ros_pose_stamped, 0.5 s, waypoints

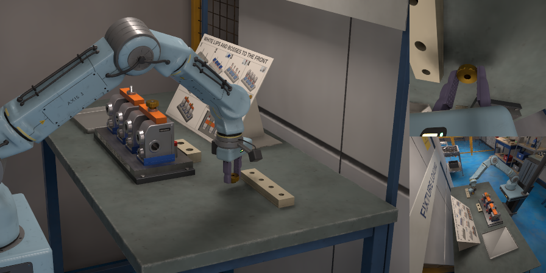R 655 6 37, 0 0 -100, -87 -49 0, 33. Base. Camera -62 -1403 707, 40 86 -33, 91 -42 0
pose: {position: {x: 0.6551, y: 0.0055, z: 0.0365}, orientation: {x: 0.864, y: -0.503, z: 0.003, w: 0.000}}
gripper: {position: 0.0329}
base: {forward: 0.0000, left: 0.0000, turn_left: 0.000}

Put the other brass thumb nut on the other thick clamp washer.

pose: {position: {x: 0.6107, y: 0.1588, z: 0.1578}, orientation: {x: 0.907, y: -0.421, z: 0.001, w: -0.003}}
gripper: {position: 0.0000}
